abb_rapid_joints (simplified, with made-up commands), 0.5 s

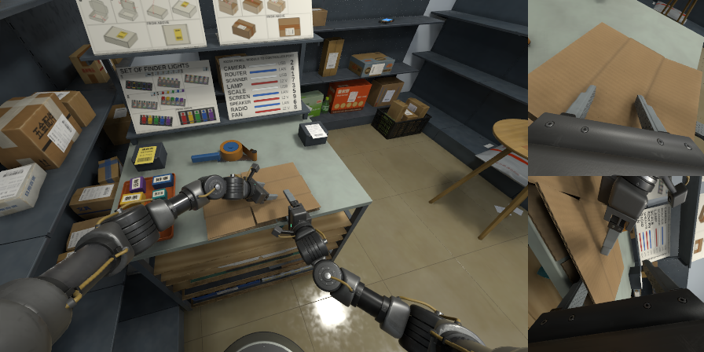R joints 15 18 -58 96 34 -27 -70, 581 -86 65, 93 26 -25, 24 6 97, 91. L joints 51 12 -68 61 -28 -16 52, 672 -18 29, 48 -58 -65, -77 -64 0, 70. Torso joints 821. Base. Head 0 47. Camera 126 -1 697, 68 0 -73, 0 -100 0
T_ROB_R: MoveAbsJ [14.9,18.5,-57.6,95.9,33.8,-27.0,-69.9], v10, fine, tool0;
T_ROB_R: g_MoveTo 90.9;
T_ROB_L: MoveAbsJ [50.6,11.6,-68.3,61.2,-28.2,-16.3,52.4], v10, fine, tool0;
T_ROB_L: g_MoveTo 69.8;
Set_torso [821.4];
Set_base [0.0,0.0,0.0];
Set_head [-0.1,46.9];

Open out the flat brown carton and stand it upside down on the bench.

T_ROB_R: MoveAbsJ [16.1,17.3,-57.4,93.1,33.5,-25.3,-69.2], v30, fine, tool0;
T_ROB_R: g_MoveTo 90.0;
T_ROB_L: MoveAbsJ [51.4,11.8,-68.3,61.2,-31.0,-17.7,53.6], v20, fine, tool0;
